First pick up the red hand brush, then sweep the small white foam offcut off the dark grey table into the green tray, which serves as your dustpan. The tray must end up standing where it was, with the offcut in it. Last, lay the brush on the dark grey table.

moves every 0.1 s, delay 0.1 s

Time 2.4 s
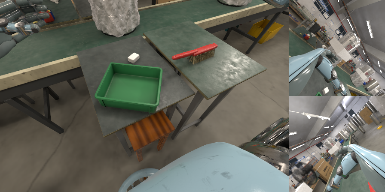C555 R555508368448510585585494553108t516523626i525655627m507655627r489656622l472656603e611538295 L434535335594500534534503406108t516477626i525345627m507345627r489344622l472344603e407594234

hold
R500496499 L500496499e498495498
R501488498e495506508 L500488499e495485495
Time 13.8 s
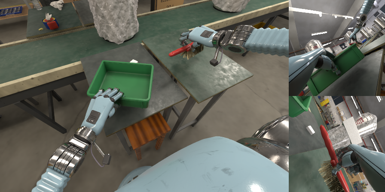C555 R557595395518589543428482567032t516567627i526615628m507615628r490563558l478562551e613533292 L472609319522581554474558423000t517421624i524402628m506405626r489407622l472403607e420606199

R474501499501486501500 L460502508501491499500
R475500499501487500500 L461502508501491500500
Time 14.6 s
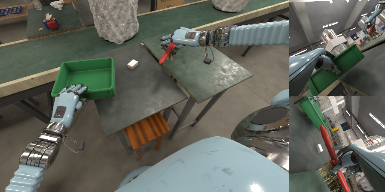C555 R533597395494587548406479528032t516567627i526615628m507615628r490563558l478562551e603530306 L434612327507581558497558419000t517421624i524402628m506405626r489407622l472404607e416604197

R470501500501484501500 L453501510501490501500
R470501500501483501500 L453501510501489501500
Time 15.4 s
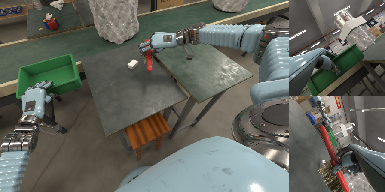C555 R505605395472586543404477484032t516567627i526615628m507615628r490563558l478562551e586546323 L394619336491581558521558421000t517421624i524402628m506405626r489407622l472404607e416604206

R492510499 L500540503
R497504499 L506539502t500491497l501502498
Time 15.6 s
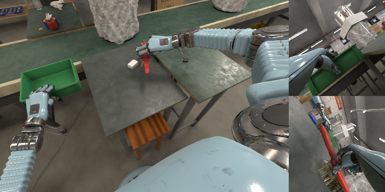C555 R502609395472586543404477483032t516567627i526615628m507615628r490563558l478562551e583549324 L392628338489581557522558422000t517421624i524402628m506405626r489407622l472404607e419606208

L507534502
L507529502
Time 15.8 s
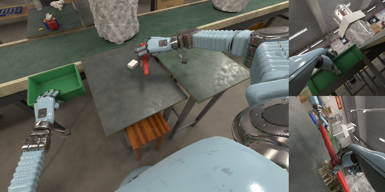C555 R502610395472586543404477484032t516567627i526615628m507615628r490563558l478562551e582550325 L393636338489581558522559422000t517421624i524402628m506405626r489407622l473404606e422608211

L506524501
L504517501
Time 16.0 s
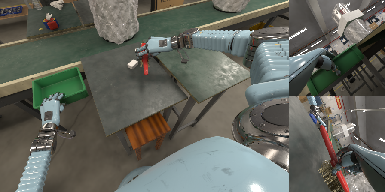C555 R502610395472586543404477484032t516567627i526615628m507615628r490563558l478562551e582550325 L394643339489581558522559422000t517421624i524402628m506405626r489407622l473404605e425610213

L503510501
L501503500
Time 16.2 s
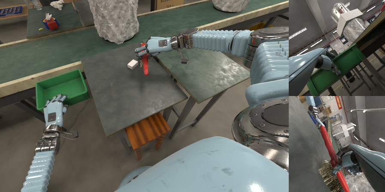C555 R502610395472586543404477484032t516567627i526615628m507615628r490563558l478562551e582550325 L395646339489581558522559422000t517421624i524402628m506405626r489407622l473404605e426610215

hold
hold
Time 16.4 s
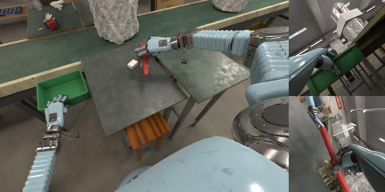C555 R502610395472586543404477484032t516567627i526615628m507615628r490563558l478562551e582550325 L395647339489581557522558422000t517421624i524402628m506405626r489407622l473404605e427611215

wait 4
R501498499t502515498i498485497m499485495r500502499 L500498499
hold
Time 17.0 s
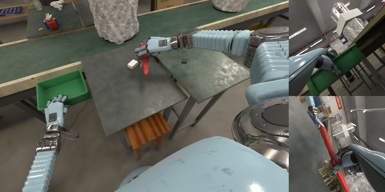C555 R502610395472586543404477484032t516567627i526615628m507615628r490563558l478562551e582550325 L395647339489581557522558422000t517421624i524402628m506405626r489407622l473404605e427611215

hold
hold
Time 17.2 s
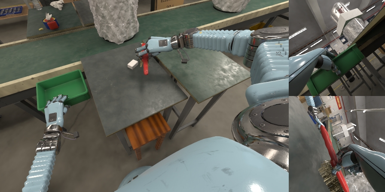C555 R502609395472586543404477484031t517567627i526615628m506614628r490565557l478562551e582550325 L395647339489581557522558422000t517421624i524402628m506405626r489407622l473404605e427611215

R499503499500499501500
R498507499501498501500 L501499499
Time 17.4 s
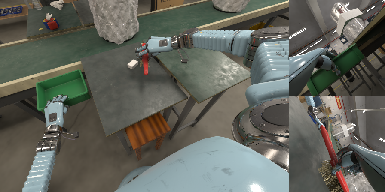C555 R502609395472586543404477484031t518566627i526615628m506614628r490565557l478562550e582550325 L395647339489581557522558422000t517421624i524402628m506405626r489407622l473404605e427611215

R494513498501498500500 L502499500501501500500
R490515496501497500500 L503498500
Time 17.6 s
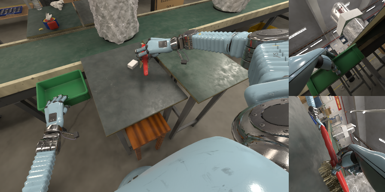C555 R501611395471585543405476482031t518566627i526615628m506614628r490565557l478562550e581552325 L395647339489581557522558422000t517421624i524402628m506405626r489407622l473404605e427611215

R483510494 L503498500501501500500i499511495m500502499l500501500
R478502492 L503498500501501500500
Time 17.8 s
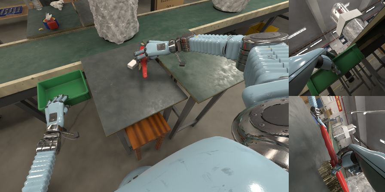C555 R499615394470585543405476480031t518566627i526615628m506614628r490565557l478562550e579555326 L396647339490581558522558422000t517421624i524402628m506405626r489407622l473404605e426610215

R473498489500499500500 L501498500501501500500
R469498488500498500500t499515497
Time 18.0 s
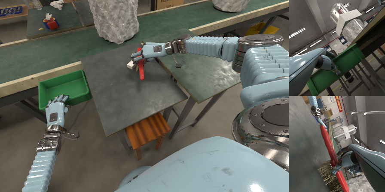C555 R494616392470585543405476480031t518566627i526615628m506614628r490565557l478562550e577556326 L396647340490581558521558421000t517421624i525403628m506405626r489407622l472403606e426610215

R464499487 L501499500
R461498485501499500500
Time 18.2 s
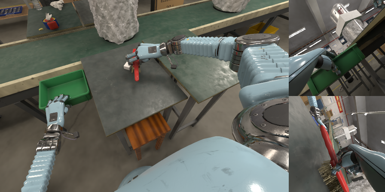C555 R487616390469585542405476478031t518566627i526615628m506614628r490565557l478562550e575556327 L396647340491581558521558421000t517421624i525403628m506405626r489407622l472403606e426610215

R461498484501498500500
R461497485
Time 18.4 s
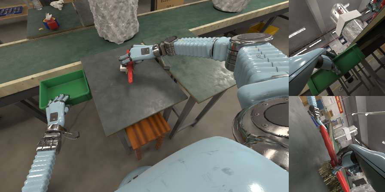C555 R478616387469585542405477477031t517566627i526614628m506614628r490565557l478562550e572556328 L397647340491581558521558421000t517421624i525403628m506405626r489407622l472403606e426610215

R461498485500499500500 L500499499
R461498485500498500500
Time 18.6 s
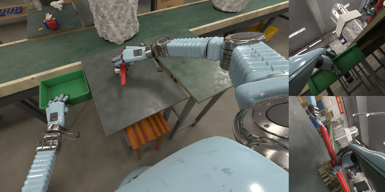C555 R469616384469585542406477476031t517566627i526614628m506614628r490565557l478562550e568556330 L397647340491581558521558421000t517421624i525403628m506405626r489407622l472403606e426610215

R461498485
R461498485501499501500
